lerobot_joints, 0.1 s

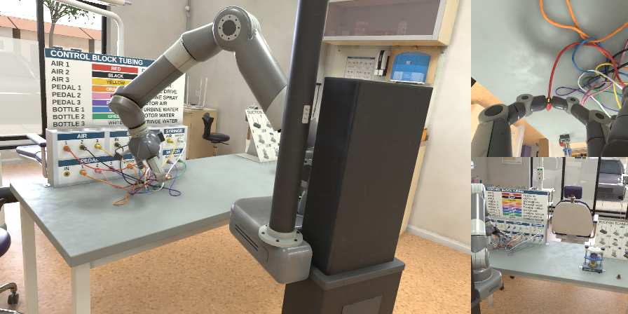R joints -43 31 1 98 -46 78 32, 496 270 920, 9 -41 -91, 100 5 8, 5, tips 0 -16 157, 30 127 155, 0 12 161, -30 126 156. Torso joints 692. Base. Camera -573 540 1283, 87 -44 -24, -43 -90 10
{"j1.pos": -42.6, "j2.pos": 31.1, "j3.pos": 0.5, "j4.pos": 98.1, "j5.pos": -45.9, "j6.pos": 78.3, "j7.pos": 31.6, "grip.pos": 3, "thumb_x.pos": 0.0, "thumb_y.pos": -16.0, "thumb_z.pos": 157.3, "index_x.pos": 30.3, "index_y.pos": 126.6, "index_z.pos": 154.7, "middle_x.pos": 0.0, "middle_y.pos": 12.2, "middle_z.pos": 161.4, "ring_x.pos": -30.3, "ring_y.pos": 125.7, "ring_z.pos": 156.1, "t1.pos": 692.0, "forward.pos": 0.0, "left.pos": 0.0, "turn_left.pos": 0.0}

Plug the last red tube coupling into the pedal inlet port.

{"j1.pos": -43.7, "j2.pos": 30.1, "j3.pos": 3.9, "j4.pos": 96.2, "j5.pos": -50.5, "j6.pos": 75.6, "j7.pos": 16.7, "grip.pos": 0, "thumb_x.pos": 0.0, "thumb_y.pos": -1.1, "thumb_z.pos": 148.1, "index_x.pos": 30.3, "index_y.pos": 126.3, "index_z.pos": 155.0, "middle_x.pos": 0.0, "middle_y.pos": -14.2, "middle_z.pos": 142.7, "ring_x.pos": -30.3, "ring_y.pos": 126.0, "ring_z.pos": 155.8, "t1.pos": 691.9, "forward.pos": 0.0, "left.pos": 0.0, "turn_left.pos": 0.0}
